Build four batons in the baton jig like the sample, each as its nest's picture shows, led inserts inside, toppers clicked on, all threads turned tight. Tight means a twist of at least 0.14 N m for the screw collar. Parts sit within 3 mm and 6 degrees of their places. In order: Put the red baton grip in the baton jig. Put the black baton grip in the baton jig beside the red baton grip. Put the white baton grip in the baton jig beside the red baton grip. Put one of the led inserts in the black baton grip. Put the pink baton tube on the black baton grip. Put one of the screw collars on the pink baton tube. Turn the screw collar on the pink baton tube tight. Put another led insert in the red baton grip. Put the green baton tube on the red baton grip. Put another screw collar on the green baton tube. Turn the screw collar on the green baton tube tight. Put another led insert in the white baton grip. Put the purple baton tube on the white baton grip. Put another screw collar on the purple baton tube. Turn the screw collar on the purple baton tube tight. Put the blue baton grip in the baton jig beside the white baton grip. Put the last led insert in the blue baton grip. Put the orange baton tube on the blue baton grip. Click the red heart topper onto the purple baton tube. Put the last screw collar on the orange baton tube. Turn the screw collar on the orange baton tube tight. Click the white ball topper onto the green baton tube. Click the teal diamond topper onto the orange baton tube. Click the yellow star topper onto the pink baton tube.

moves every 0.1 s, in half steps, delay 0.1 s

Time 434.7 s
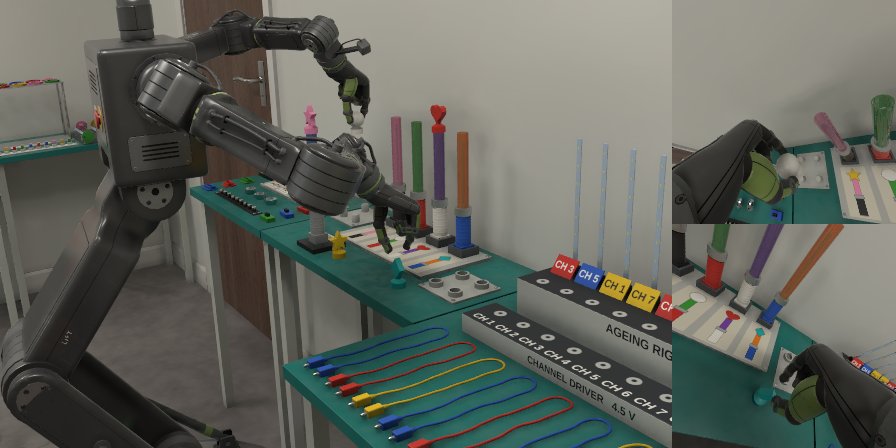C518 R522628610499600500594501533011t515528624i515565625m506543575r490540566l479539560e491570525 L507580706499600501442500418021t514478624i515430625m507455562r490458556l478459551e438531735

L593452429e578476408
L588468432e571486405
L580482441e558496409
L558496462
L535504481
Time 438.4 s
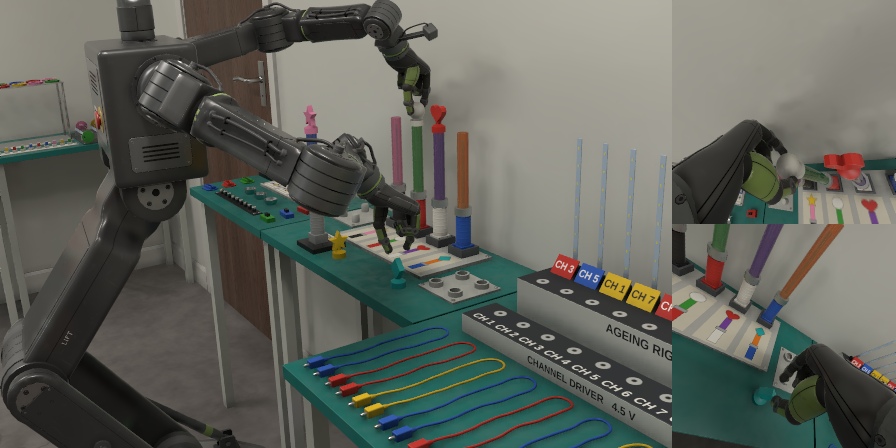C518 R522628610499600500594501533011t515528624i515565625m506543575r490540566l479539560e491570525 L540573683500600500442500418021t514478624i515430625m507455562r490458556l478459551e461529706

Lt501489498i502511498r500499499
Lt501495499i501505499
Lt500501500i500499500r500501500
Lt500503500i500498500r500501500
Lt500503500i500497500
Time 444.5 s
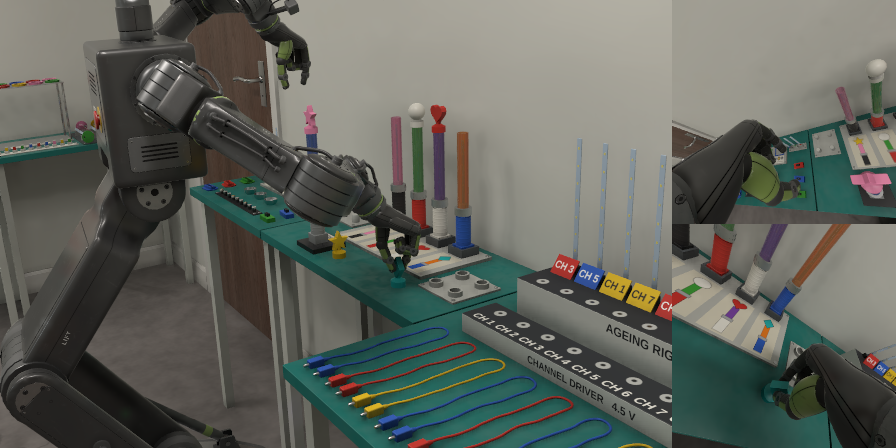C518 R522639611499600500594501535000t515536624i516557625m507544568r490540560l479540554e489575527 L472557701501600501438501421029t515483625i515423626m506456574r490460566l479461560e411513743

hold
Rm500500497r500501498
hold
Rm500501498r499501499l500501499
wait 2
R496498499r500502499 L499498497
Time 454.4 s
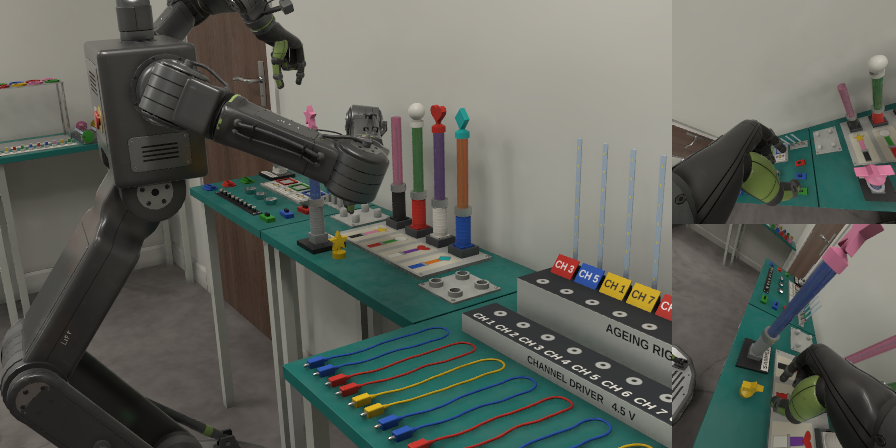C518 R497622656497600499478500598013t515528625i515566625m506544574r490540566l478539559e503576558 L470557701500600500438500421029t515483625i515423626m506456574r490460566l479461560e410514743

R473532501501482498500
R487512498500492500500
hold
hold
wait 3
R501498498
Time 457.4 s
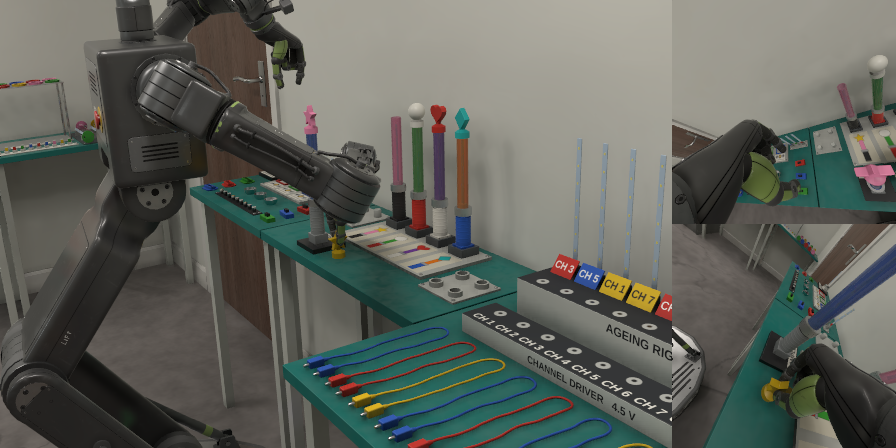C518 R492639657499600500466500594000t515537624i517558625m506544572r490540564l479539558e498585560 L470557701500600500438500421029t515483625i515423626m506456574r490460566l479461560e410514743

R498500499m500500497r500500497l501500497
Rm500500497r500500497
Rm500500497r500500497l500500498
Rm500500497r500501497l500500498
hold
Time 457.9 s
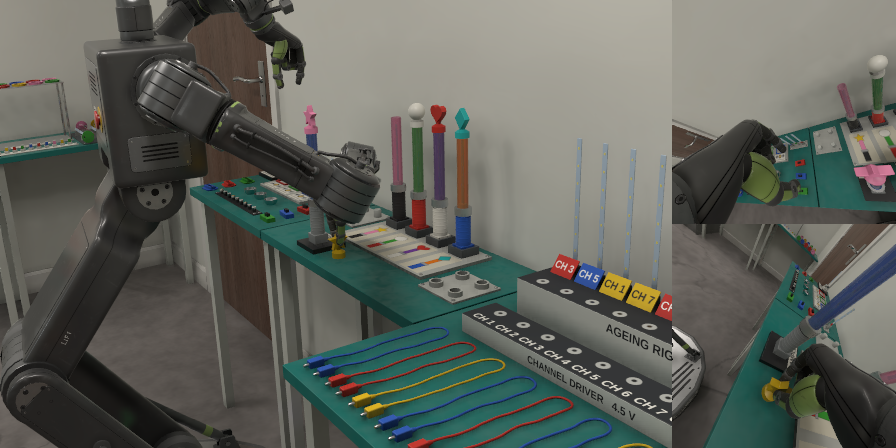C518 R492639657499600500466500594000t515537624i516558625m507544567r490540559l479539554e498585560 L470557701500600500438500421029t515483625i515423626m506456574r490460566l479461560e410514743

Rm500500497r500501498l500501498
R499496497
R498484499
R502468501500506500500m500501498r499501499l500501499
R509442511500522500500
R520418524500538500500
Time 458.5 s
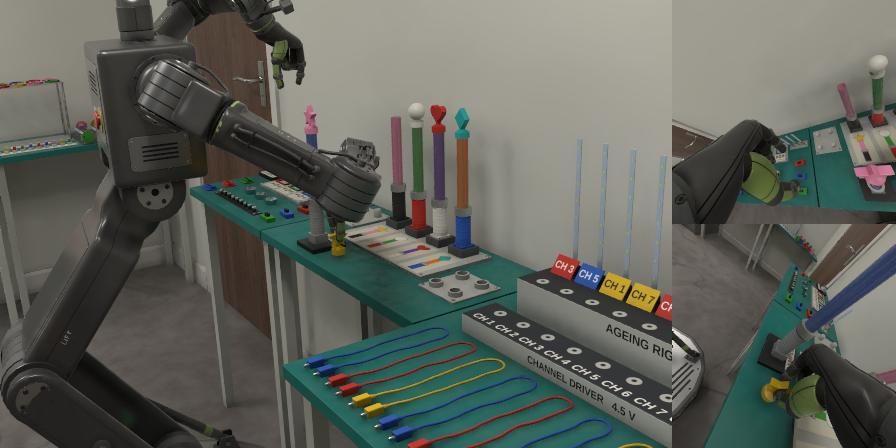C518 R492636657499600500468500595000t515537624i516558625m507545564r490541557l479540551e499584560 L470557701500600500438500421029t515483625i515423626m506456574r490460566l479461560e410514743

R528402537500548500500r500502499l500501500
R534394546500554500500
R536392550500556500500
R537392552500556500500e522448566
R538392553500558500500
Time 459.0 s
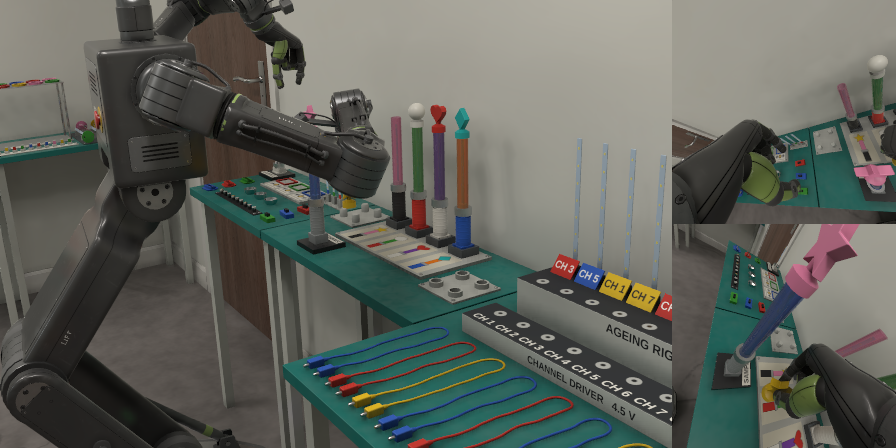C518 R501611667499600499511501599000t515537624i516558625m507545562r490543556l478542551e504575569 L470557701500600500438500421029t515483625i515423626m506456574r490460566l479461560e410514743

R540394552500558500500
R541398553500556500500
R544400555501556498500
R550404561501556498500
R554414562500554500500
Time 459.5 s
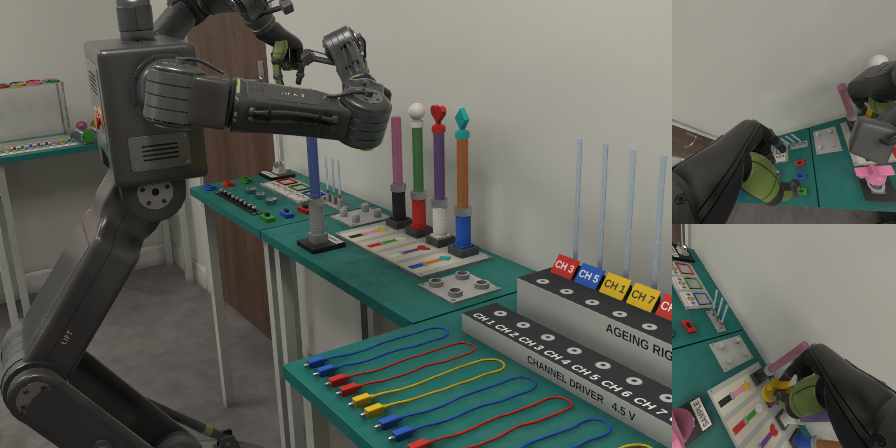C518 R511585681499600499556501583000t515537624i516558625m507545562r490543556l478542551e507558591 L470557701500600500438500421029t515483625i515423626m506456574r490460566l479461560e410514743

R557438562498550499500e470418586
R558464557499542497500e464418573
R548486540501530498500e468440556
R531500522501518498500e477466533
R517504507501510498500e487484518
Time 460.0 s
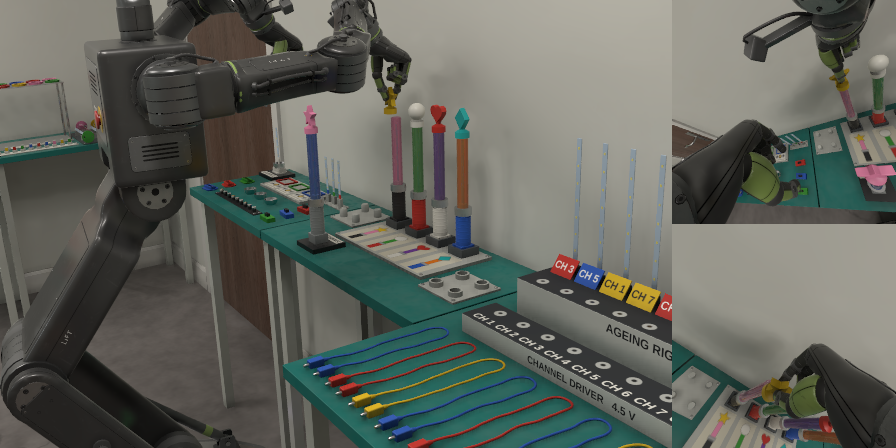C518 R527569699499600499588502548000t515537624i516558625m507545562r490543556l478542551e499538612 L470557702500600500438500421029t515483625i515423626m506456574r490460566l479461560e410513743

hold
R499498497
hold
hold
hold
R500498493504500501500
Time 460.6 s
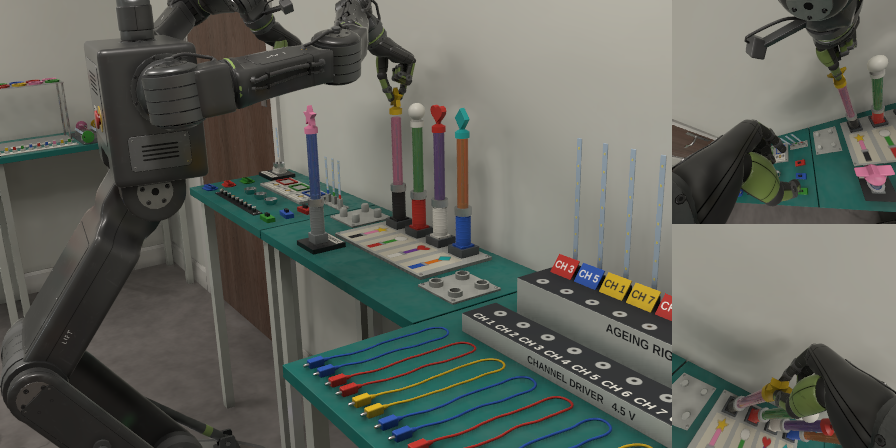C518 R530569700499600499590501544000t515537624i516558625m507545562r490543556l478542551e497536614 L470557701500600500438500421029t515483625i515423626m506456574r490460566l479461560e410513743

R502498487512500504500e517504475
R504500483518498505500e525506461
R504500483520498509500e524510458
R504502483522500510500e522516457
R503502485522500510500
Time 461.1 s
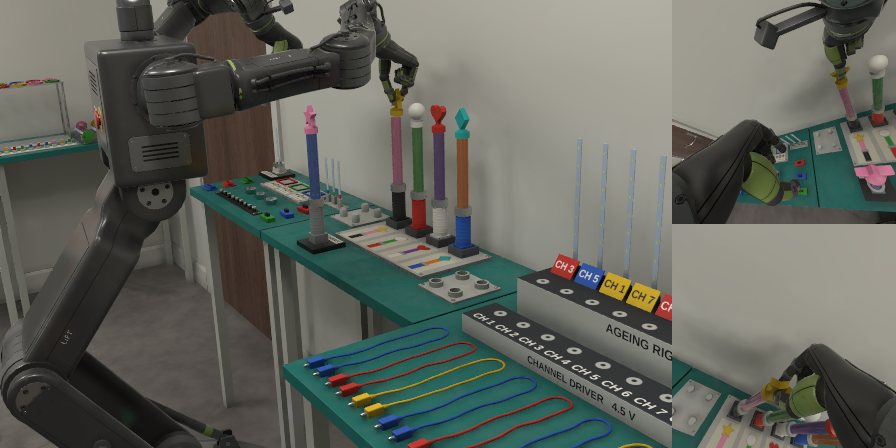C518 R530570698495599511590500544000t515537624i516558625m507545562r490543556l478542551e502538607 L470557701500600500438500421029t515483625i515423626m506456574r490460566l479461560e410513743

R503504485520500509500
R505504486518500510500
R502504490516500509500
R497502498
R495500504
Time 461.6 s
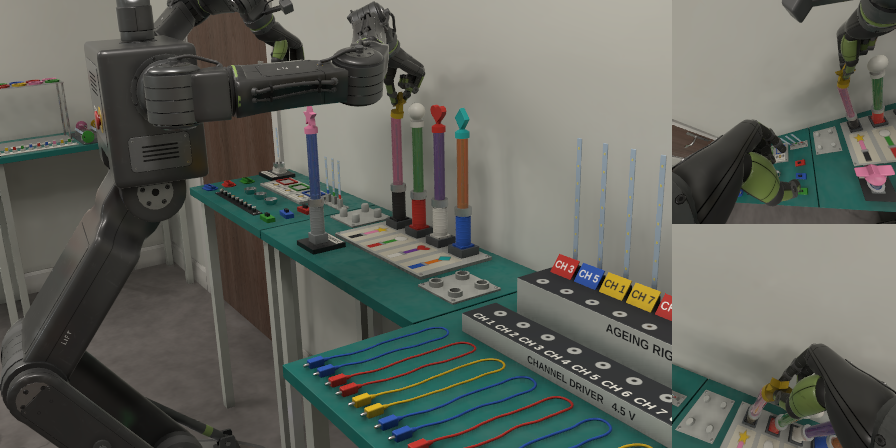C518 R531571696486595528590500544000t515537624i516558625m507545562r490543556l478542551e506544597 L470557701500600500438500421029t515483625i515423626m506456574r490460566l479461560e410514743

R493498510
R492498511491500496500
R492498511478500490500
R492498511470500484500e475458551
R490500510468500483500e470450557
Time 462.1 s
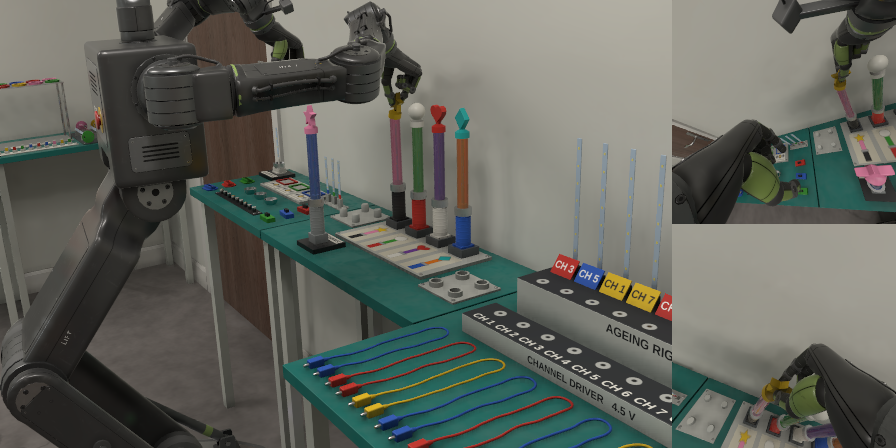C518 R530572699489597522590500544000t515537624i516558625m507545562r490543556l478542551e504542602 L470557701500600500438500421029t515483625i515423626m506456574r490460566l479461560e410514743

R494502505473500486500e472462544
R497506501481500492500
R499504497489500495500
hold
hold
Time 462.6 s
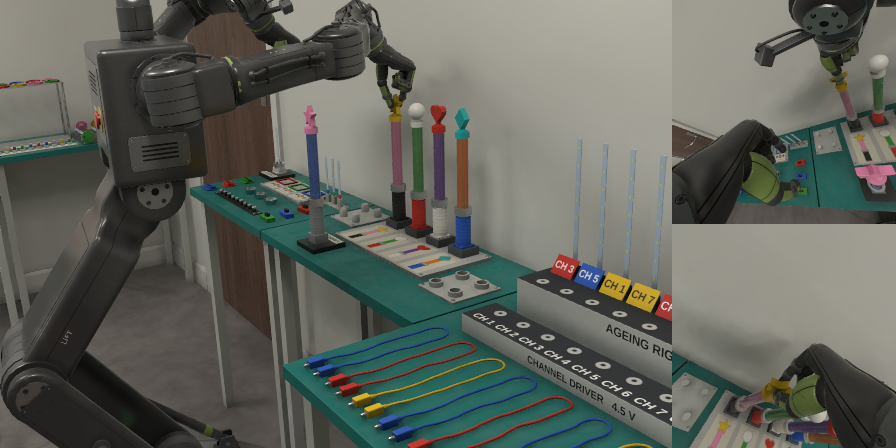C518 R529573700500600500590500544000t515537624i516558625m507545562r490543556l478542551e498534612 L470557702500600500438500421029t515483625i515423626m506456574r490460566l479461560e410513743

hold
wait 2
R498498496
hold
R498498496
hold
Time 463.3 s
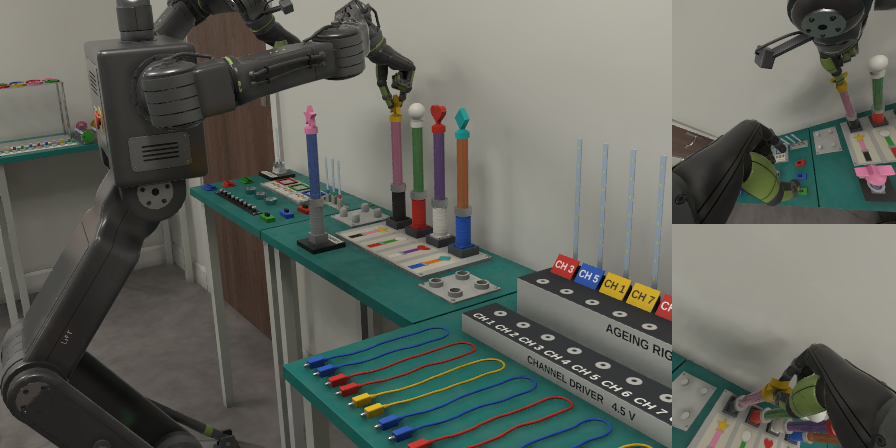C518 R529573700500600500590500544000t515537624i516558625m507545562r490543556l478542551e498534612 L470557701500600500438500421029t515483625i515423626m506456574r490460566l479461560e410513743

hold
R498502496504502501500
R499508494508502503500
R500514493511502505500
R500522493514502507500e515516479
R502530494516504509500e515518479
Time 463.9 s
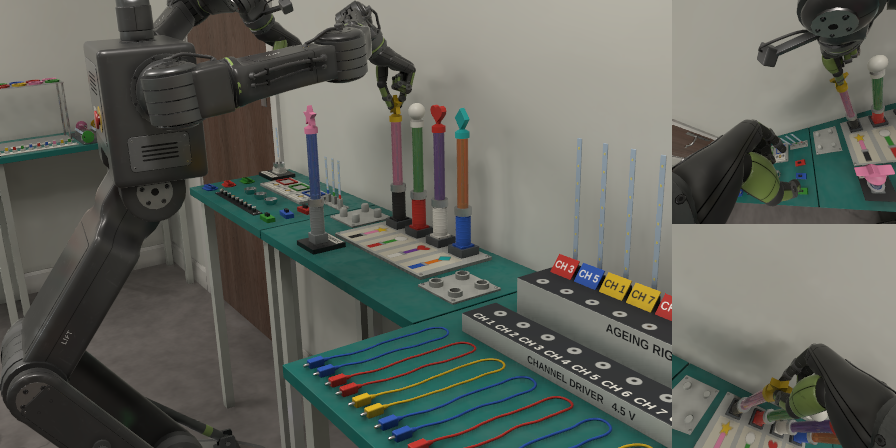C518 R529574700499600505590499543000t515537624i516558625m507545562r490543556l478542551e500535610 L469557701500600500438501421029t515483625i515423626m506456574r490460566l479461560e410513743

R500538493513504509500
R499542494507502507500
R499530497505502503500
R495532497
R495538497498500503500
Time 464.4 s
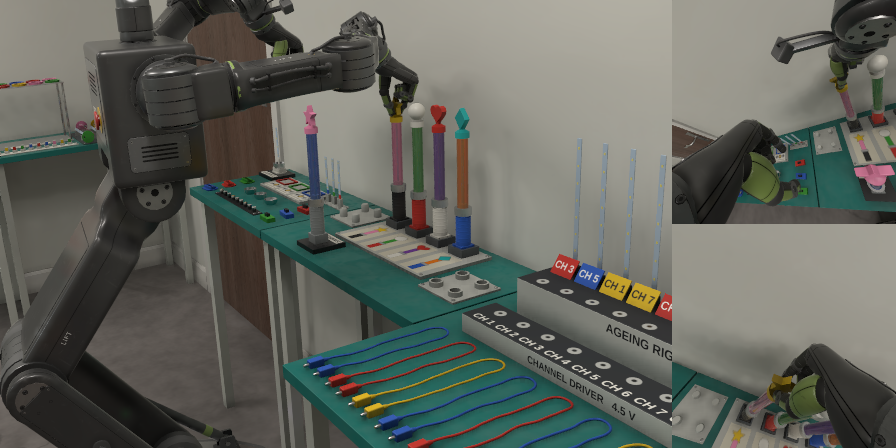C518 R530578700494598516591499541000t515537624i516557624m507545562r490543556l478542551e503539604 L470557701500600500438500421029t515483625i515423626m506456574r490460566l479461560e410514743

R499542497
R499544497
R499546497
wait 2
R499530497
R501516498
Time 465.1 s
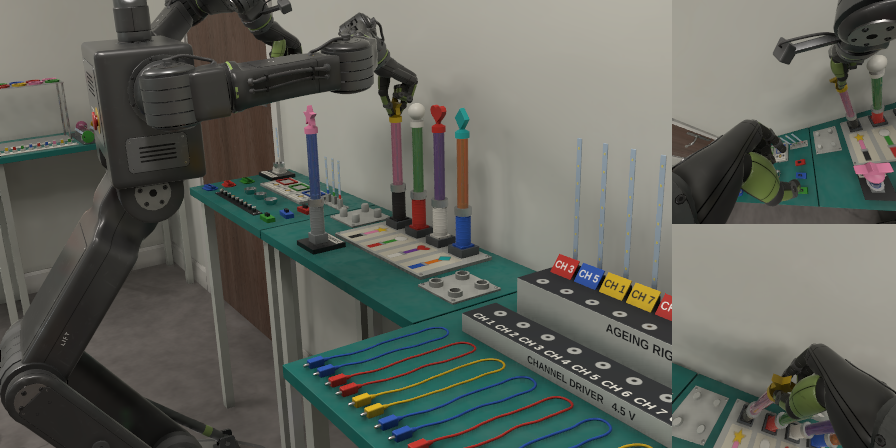C518 R529578700495598518591498541000t515537623i516557624m507545562r490543556l478542551e503540604 L469557701501600501438501421029t515483625i515423626m506456574r490460566l479461560e410514743

R500506500t501510497i501491497m500499503r500499502l500499501
R499496497498502503500t500500499i500499500m500500505r500497506l501499503
Rt500494501i499506501m500499509r500498508l501498507
R495496497t500493501i499507501m500499505r500499507l501499504
Rt500494501i499506501m499500503
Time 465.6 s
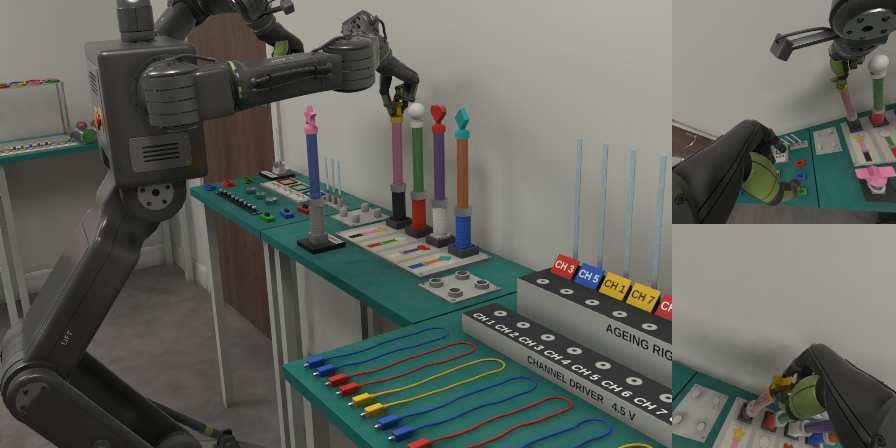C518 R530578700493598516592500540002t515535624i516559625m507545568r490541561l479540555e503539605 L470557702500600500438500421029t515483625i515423626m506456574r490460566l479461560e410514743

R498494496t500497500i500502500m499500502r500500502l500500502
R498482496
R499468497m500500502
R499450497m500500502l500500501
R498438496t500493500i500507500e493464507
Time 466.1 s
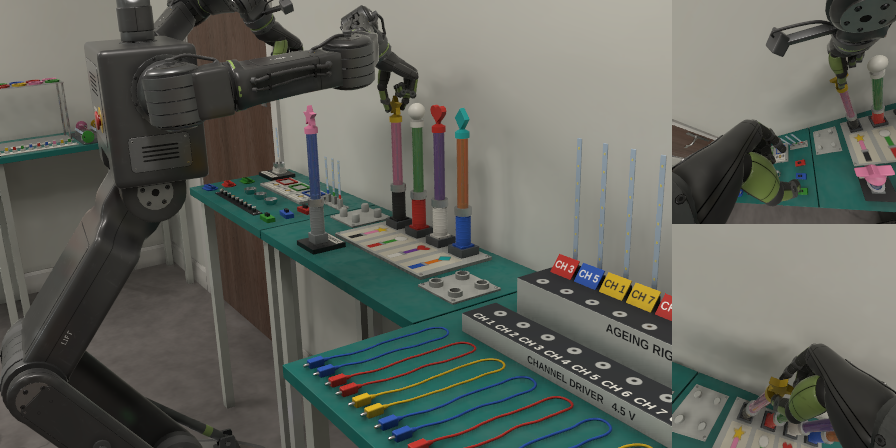C518 R530574700493598516592500540010t515529624i516564625m506544572r490541566l478540558e502537605 L470557701500600500438501421029t515483625i515423626m506456574r490460566l479461560e410514743

R496440485498500499500t500485500i500515500l500499501e496464495
R494450467e505470482
R490470434496502499500
R485486406494502498500l501500500
R482498385494502498500
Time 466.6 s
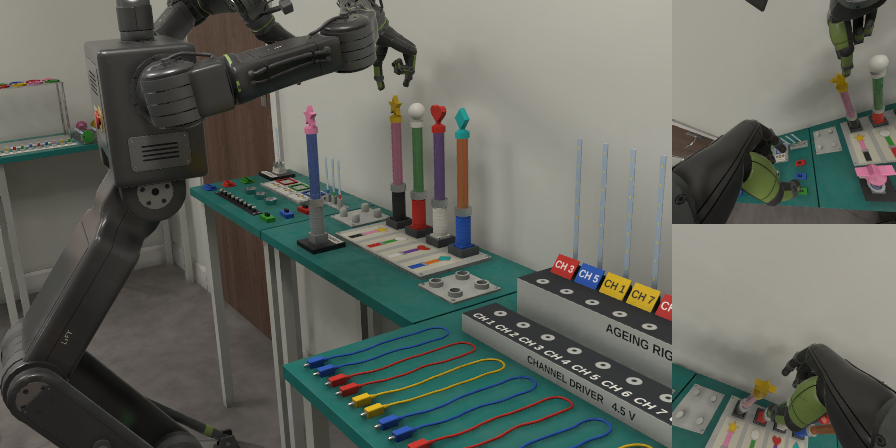C518 R528561693493599514592501539031t515515624i515578625m506544574r490541566l478539560e504529600 L470557702500600500438500421029t515483625i515423626m506456574r490460566l479461560e410513743

R479506376494502498500
R477514375492504497500e517504395
R476518376491504499500e509504396
R478520378491502499500e501508396
R479520376493502500500e494512393
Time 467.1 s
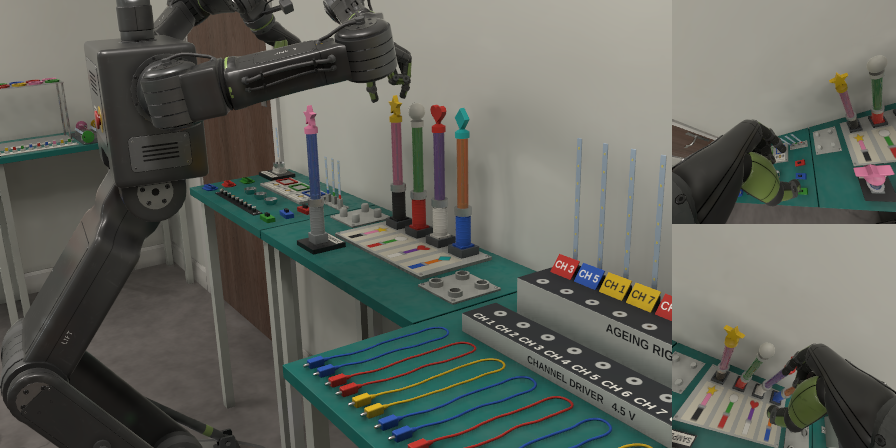C518 R523564661497600508593500536032t515514624i515579625m506544574r490541566l479539560e509530572 L470557701500600500438500421029t515483625i515423626m506456574r490460566l479461560e410514743

R480520374491504499500e486514393
R478520378491504499500e478512395
R480520389493502500500
R482516403494502498500
R487510430496502499500
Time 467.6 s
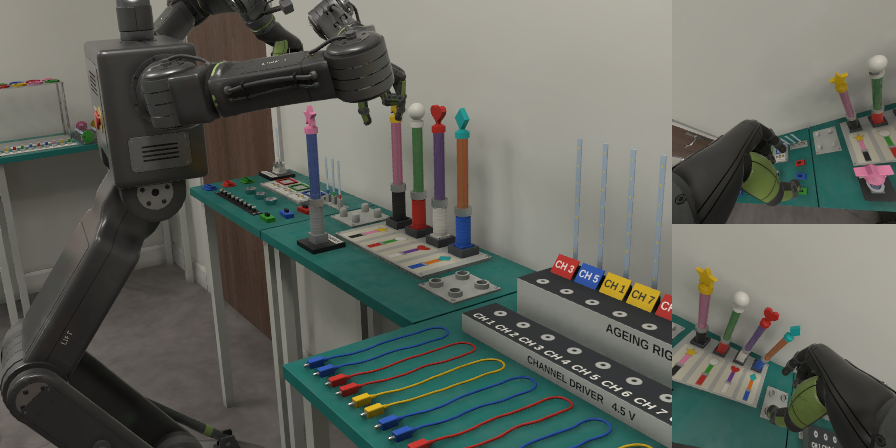C518 R518569628499600502594501534032t515514624i515579625m506544574r490541566l479539560e505534543 L470557701500600500438500421029t515483625i515423626m506456574r490460566l479461560e410514743

R491504457
R495500482497500501500
R498498496
hold
R498498499
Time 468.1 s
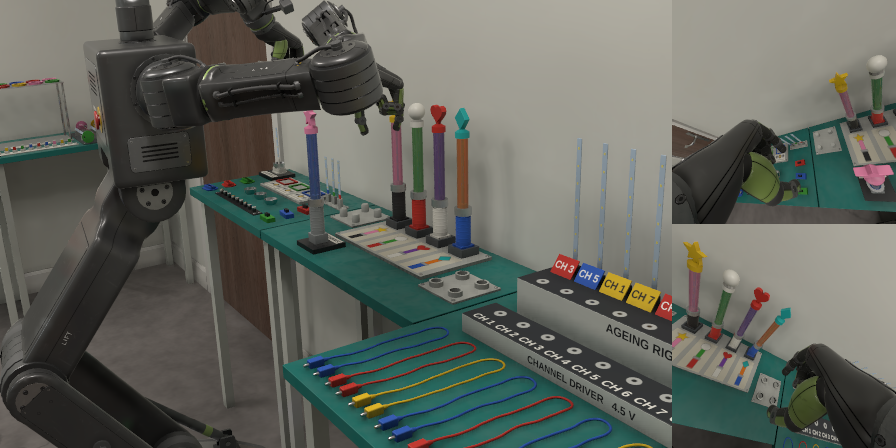C518 R517571617499600500594501533032t515514624i515579625m506544574r490541566l479539560e501535533 L470557701500600500438501421029t515483625i515423626m506456574r490460566l479461560e410514743

hold
hold
hold
hold
hold
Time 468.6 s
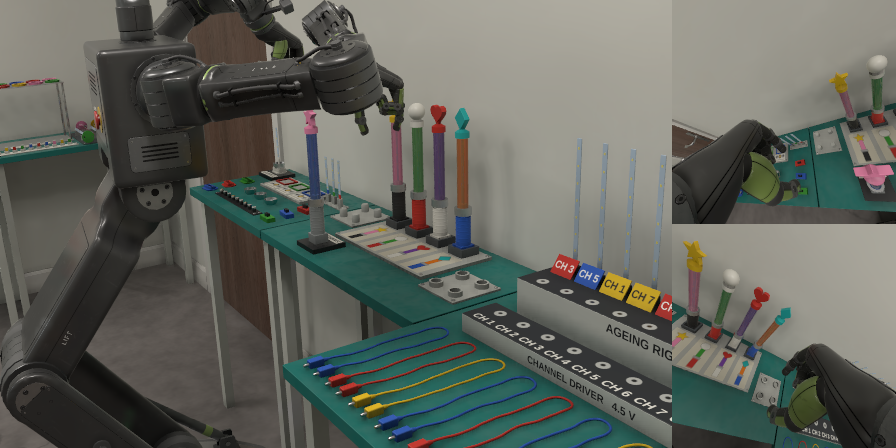C518 R517571617499600500594501533032t515514624i515579625m506544574r490541566l479539560e501535533 L470557701500600501438501421029t515483625i515423626m506456574r490460566l479461560e410514743

hold
hold
hold
hold
hold
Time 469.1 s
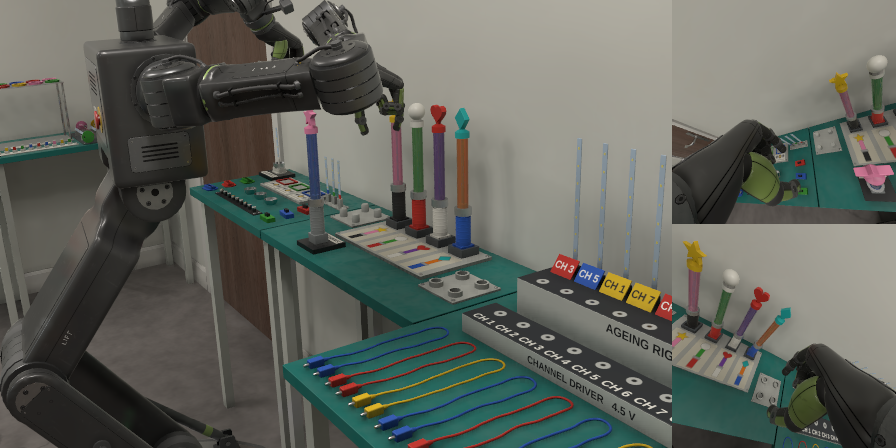C518 R517571617499600500594501533032t515514624i515579625m506544574r490541566l479539560e501535533 L470557701500600500438501421029t515483625i515423626m506456574r490460566l479461560e410514743

done
